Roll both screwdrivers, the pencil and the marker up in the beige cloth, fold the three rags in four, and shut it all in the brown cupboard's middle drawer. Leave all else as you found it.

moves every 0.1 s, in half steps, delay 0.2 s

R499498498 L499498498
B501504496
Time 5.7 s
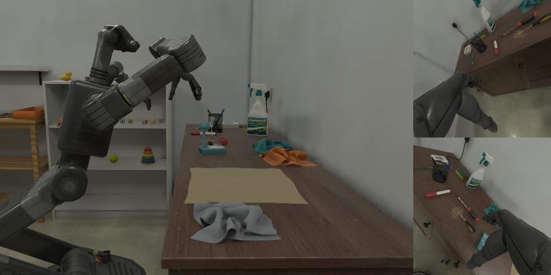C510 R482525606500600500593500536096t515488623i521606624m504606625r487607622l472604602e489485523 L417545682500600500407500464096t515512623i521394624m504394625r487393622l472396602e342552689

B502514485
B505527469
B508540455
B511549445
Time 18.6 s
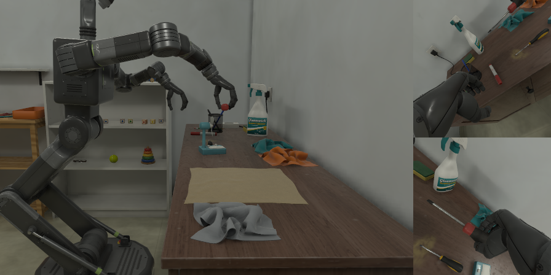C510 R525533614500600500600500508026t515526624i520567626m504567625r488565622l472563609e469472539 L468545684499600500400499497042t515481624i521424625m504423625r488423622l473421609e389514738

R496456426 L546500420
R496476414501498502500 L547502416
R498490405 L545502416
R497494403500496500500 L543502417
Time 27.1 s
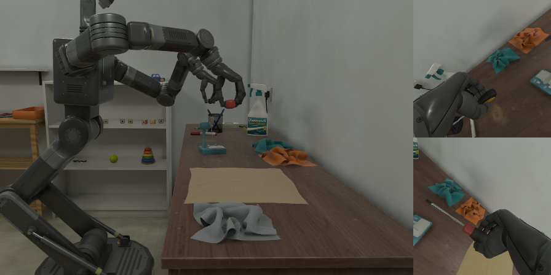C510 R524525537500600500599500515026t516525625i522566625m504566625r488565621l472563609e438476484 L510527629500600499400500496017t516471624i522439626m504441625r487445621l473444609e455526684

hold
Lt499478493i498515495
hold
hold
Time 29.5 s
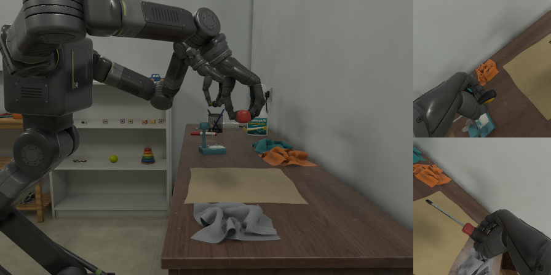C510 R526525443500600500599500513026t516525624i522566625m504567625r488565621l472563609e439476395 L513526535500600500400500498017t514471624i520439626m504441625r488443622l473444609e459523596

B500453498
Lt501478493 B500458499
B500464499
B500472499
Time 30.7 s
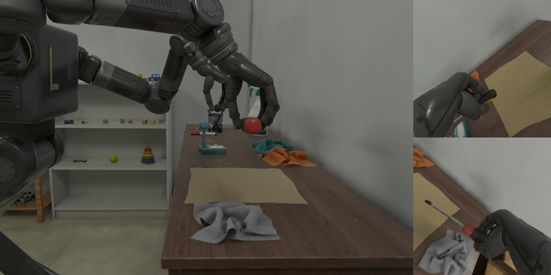C510 R526525415500600500599500513026t515525625i522566625m504566625r488565621l472563609e439476364 L514526508500600499400500499017t514471624i520439626m504441625r488444622l473444609e460523565

hold
hold
hold
R499502511
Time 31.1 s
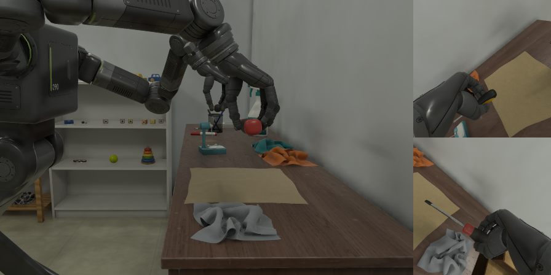C510 R526525414500600500599500513026t515525625i522566625m504566625r488565621l472563609e438476364 L514526507500600500400500499017t514471624i520439626m504441625r488444622l473444609e460523565

R499508517
R499522534500502500500
R500532550
R501544568500502500500 Lt502478493m500505498r500502499
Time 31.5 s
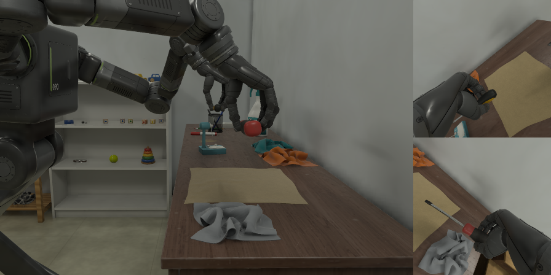C510 R526527417500600500599500512026t515525625i522566625m504566625r488565621l472563609e440476365 L514526507500600500400500499017t514471624i520439626m504441625r488444622l473444609e460523565

R501550575500504500500
R501552577
R501552577499504498500
R502552579
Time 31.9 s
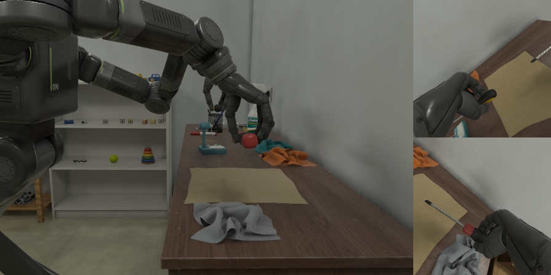C510 R527538432500600500600500510026t515525625i522566625m504566625r488565621l472563609e448478371 L514526507500600499400500499017t514471624i520439626m504441625r487444621l473444609e460523565

R502554579500504500500
R503554576e548520557
R503554576500504500500e544518558
R501554577
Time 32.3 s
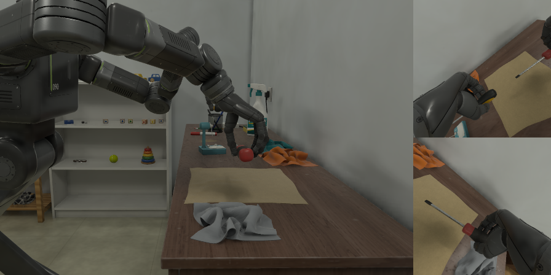C510 R528549447499600500600501508026t515525625i522566625m504566625r488565621l472563609e457482381 L514526507500600500400500499017t514471624i520439626m504441625r487444621l473444609e460523565

R499556575
R500558571
R499560563
R498562544
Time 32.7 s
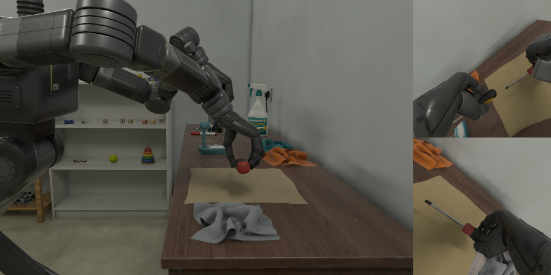C510 R528559460499600500600501507026t515525625i522566625m504566625r488565621l472563609e464487392 L514526508500600499400500499017t514471624i520439626m504441625r487444621l473444609e460523565

R499560525
R498546509
R499528502
R498512501
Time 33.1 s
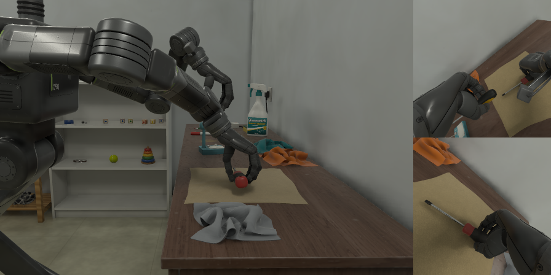C510 R528571466499600500600501507026t515525625i522566625m504566625r488565621l472563609e467495399 L514526508500600499400500499017t514471624i520439626m504441625r487444621l473444609e460523565

hold
hold
hold
hold
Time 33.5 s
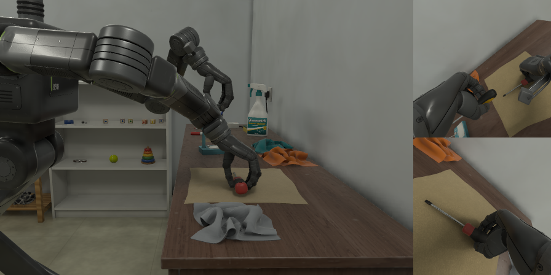C510 R528573466500600500600500507026t515525625i522566625m504566625r488565621l472563609e467496399 L514526508500600499400500499017t514471624i520439626m504441625r487444621l473444609e460523565

hold
hold
R499496498
hold
hold
R498498499 Li501515494r500501500
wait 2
R498500501
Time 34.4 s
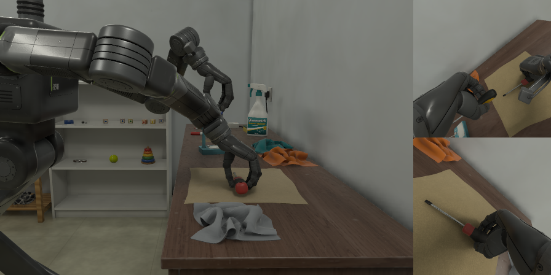C510 R528573466500600500600500507026t515525625i522566625m504566625r488565621l472563609e467496399 L514526508500600499400500499017t514472624i522439626m504441625r487443622l473444609e460523565

R498502501
R496502501
R496502501 Li498514495r500503499
hold
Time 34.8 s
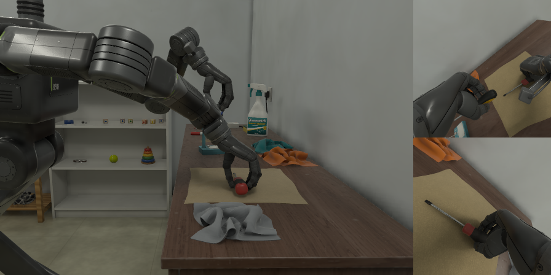C510 R528574466500600500600500507026t515525625i522566625m504566625r488565621l472563609e467496399 L514526508500600499400500499017t514472624i522440625m504441625r487443622l473444609e460523565

hold
hold
Rt500515497i499492498m500496499r500498499
Rt501500500i500499500m500499500r500499500
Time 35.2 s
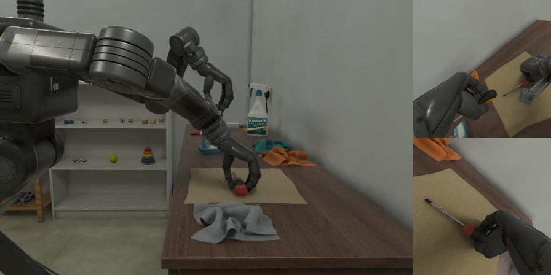C510 R528574466500600500600500507026t515525625i522566625m504566625r488565621l472563609e467496399 L514526508500600499400500499017t514472624i521439626m504441625r487443622l473444609e460523565

Rt500499500i500501500m500501500r500501500l500501500
Rt500499500i500502500m500502500r500502500l500502500
Rt500499500i500502500m500503500r500503500l500503500
Rt500498500i500503500m500503500r500503500l500504500
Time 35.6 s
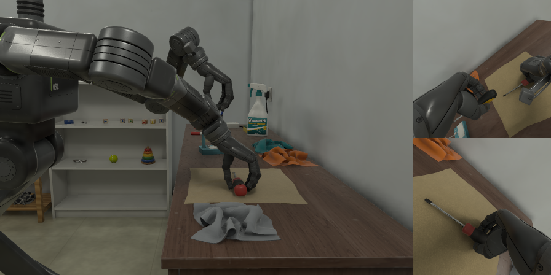C510 R528574466500600500600500507030t515522625i522567625m504568626r488566622l472564609e467496399 L514526508500600499400500499017t514472624i521439626m504441625r487443622l473444609e460523565

Rt500493499i500508500m500508500r500509500l500512500
Ri500508500m500508500r500509500l500513500
Rl500511500
Rt500499500r500503500
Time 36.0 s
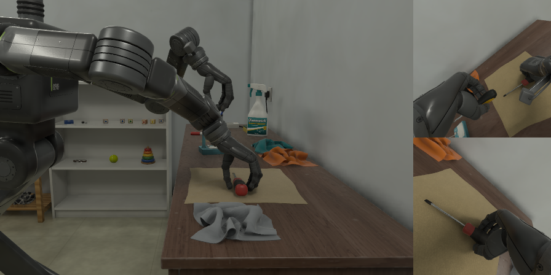C510 R528574466500600500600500507044t515516624i522576625m504576626r488576622l472577609e467496399 L514526508500600499400500499017t514472624i521439626m504441625r487443622l473444609e460523565

Ri499501500
hold
hold
Lt503478493r501503499
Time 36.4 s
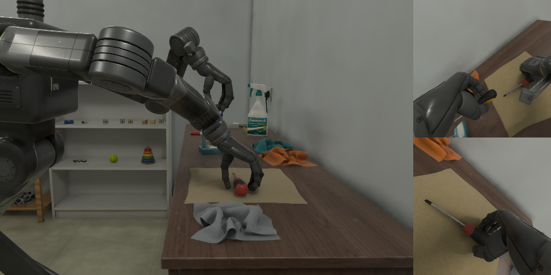C510 R528574466500600500600500507046t515516624i521577625m504578626r488577622l472580609e467496399 L514526508500600499400500499017t514472624i521439626m504441625r487443622l473444609e460523565

hold
hold
R499490498 L498498499
R499478498 Le502490508
R499456496 L498500499
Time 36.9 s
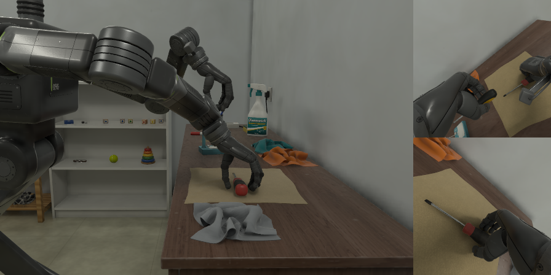C510 R528574466500600500600500507046t515516624i521577625m504578626r488577622l472580609e467496399 L514526508500600499400500499017t515472624i521439626m504441625r487444622l473444609e460523565

R496438495 L499502498502502499500e502486514
R496422487 L498508492e500492506
R495418476500496500500 L500512485500502500500
R492426457499492498500 L500520477500502500500
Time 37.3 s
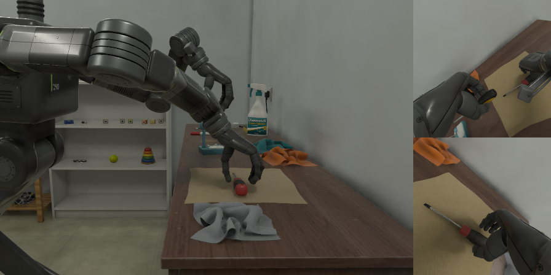C510 R528565465500600500600500507046t515516624i521577625m504578626r488577622l472580609e466490396 L514527507500600500400500500017t515472624i521439626m504441625r487444622l473444609e461521567

R488436437500488500500 L501528468
R487442425500486500500 L502532462499504498500
R486442423500486500500 L501532460
R486444423500486500500 L500532463500502500500
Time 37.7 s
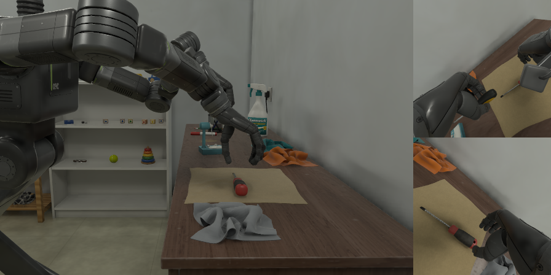C510 R527552456500600500599500512046t515516624i521577625m504578626r488577622l472580609e460483385 L514531502500600500400500501017t515472624i521439626m504441625r487444622l473444609e461523564

R486442423500486500500 L500534463500502500500
R487442425500486500500 L502534462
R487442425500486500500 L502536462
R482448424500484500500 L501542460500502500500
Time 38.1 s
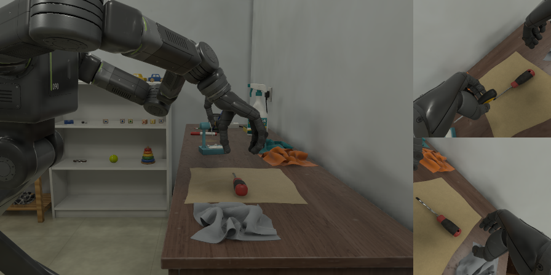C510 R524540439501600500597499523046t515516624i521577625m504578626r488577622l472580609e450479373 L515539494500600500400500503017t515472624i521439626m504441625r487444622l473444609e461526559

R480450423500482500500 L502550456
R477454421500482500500e442492458 L502560449
R478454423500480500500 L501566446e493522462
R478462429498482501500 L500566450e492520465
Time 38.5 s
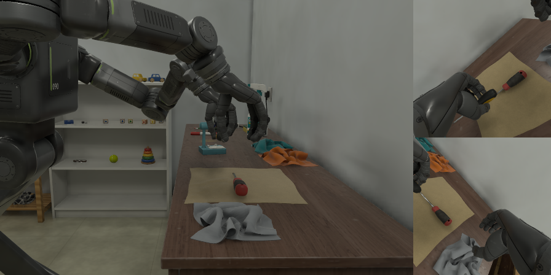C510 R521530423501600501594499534046t515516624i521577625m504578626r488577622l472580609e438478363 L516549485500600500400500504017t515472624i521439626m504441625r487444622l473444609e460530552

R480464439498484501500 L501554458
R485478456498488501500 L500542471
R490482474500492500500 L499526482
R495490489 L500510492
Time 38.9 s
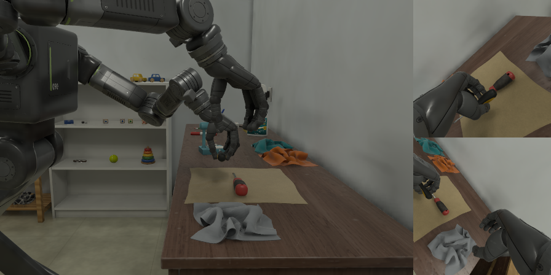C510 R518525412501600500590499543046t515516624i521577625m504578626r488577622l472580609e430478358 L516560477500600500400500504017t515472624i521439626m504441625r487444622l473444609e458534546

hold
hold
hold
hold
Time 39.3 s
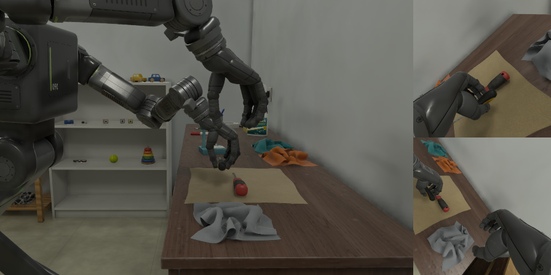C510 R517523409501600500589499545046t515516624i521577625m504578626r488577622l472580609e429478357 L517562475500600500400500504017t515472624i521439626m504441625r487444622l473444609e458535545

hold
R497498503
hold
Lt501478493
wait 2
L499502502
L499508502
L499516502
L499524502
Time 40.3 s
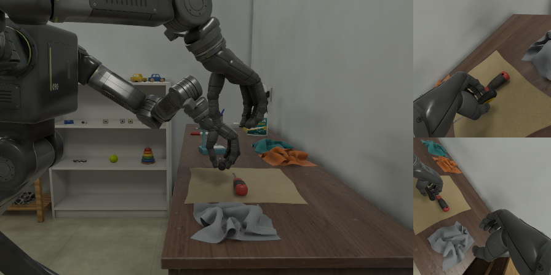C510 R517524409501600500589499545046t515516624i521577625m504578626r488577622l472580609e429478357 L517563475500600500400500504017t515472624i521439626m504441625r487444622l473444609e458535545

L499534502
L499538502
L501536502
L499532502
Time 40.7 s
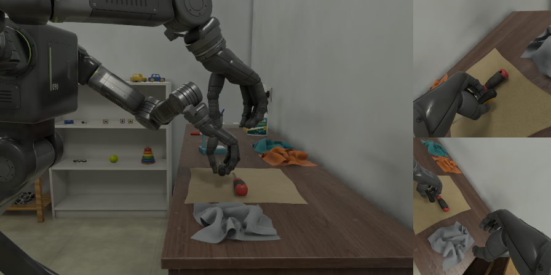C510 R517524409501600500589499545046t515516624i521577625m504578626r488577622l472580609e429478357 L517568475500600500400500504017t515472624i521439626m504441625r487444622l473444609e456537545

L499522502
L499512502
L499504502
L499504502500502500500
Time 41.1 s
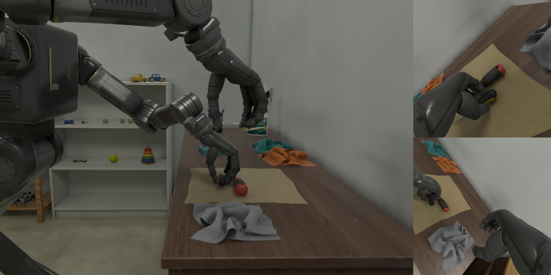C510 R517524409501600500589499545046t515516624i521577625m504578626r488577622l472580609e429478357 L517574475500600500400500504016t515472624i521439626m504441625r487444622l473444609e455539545

hold
hold
L499498502500500500500
hold
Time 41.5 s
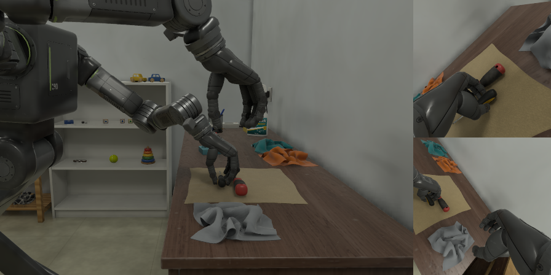C510 R517524409501600500589499545046t515516624i521577625m504578626r488577622l472580609e429478357 L517574475501600500400501504016t515472624i521439626m504442625r487444622l473444609e455539546

hold
hold
hold
hold
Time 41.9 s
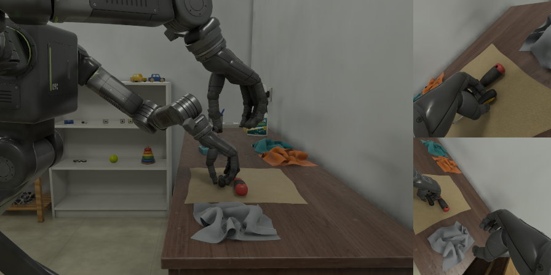C510 R517524409501600500589499545046t515516624i521577625m504578626r488577622l472580609e429478357 L517574475501600500400501504016t515472624i521439626m504441625r487444622l473444609e455539546

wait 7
Lt500488497i499508497m500502499r500501500
Lt500499500i500501500m500501500r500501500
Lt500501500i500499500m500499500r500499500l500499500
Lt500501500i500498500m500498500r500498500l500498500
Lt500501500i500498500m500497500r500497500l500497500
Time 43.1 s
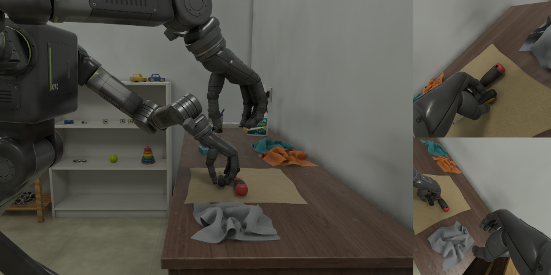C510 R517524409501600500589499545046t515516624i521577625m504578626r488577622l472580609e429478357 L517574475501600500400501504019t515474625i521438626m504441625r487444622l473444609e455539546

Lt500502500i500497500m500496500r500496500l500496500
Lt500506499i500492500m500489500r500489500l499490500
Lt500504499m500486500r500488500l500490500
Lt500501500i500495500m500487501l500491500
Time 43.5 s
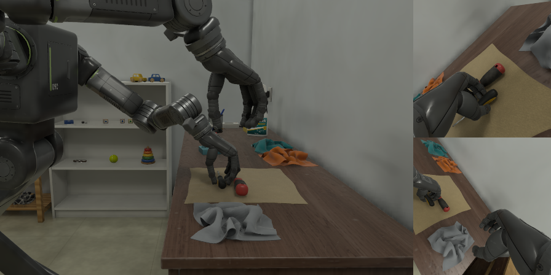C510 R517524409501600500589499545046t515516624i521577625m504578626r488577622l472580609e429478357 L517574475501600500400501504026t515476625i521434626m504438625r487438622l472438609e455539546

Lm500491500l500493500
Lt500498500
Lm500498500
hold
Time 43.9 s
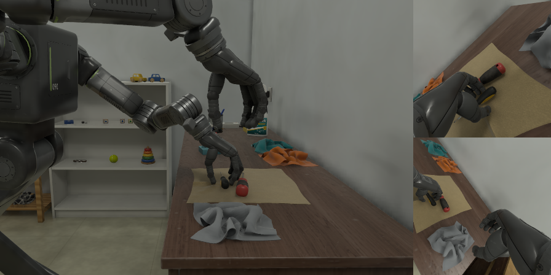C510 R517524409501600500589499545046t515516624i521577625m504578626r488577622l472580609e429478357 L517574475501600500400501504036t515478625i521429626m504426625r487429622l472429609e455539546

Lm501501501
Lm501502501
Lm500502501
Lm500502500
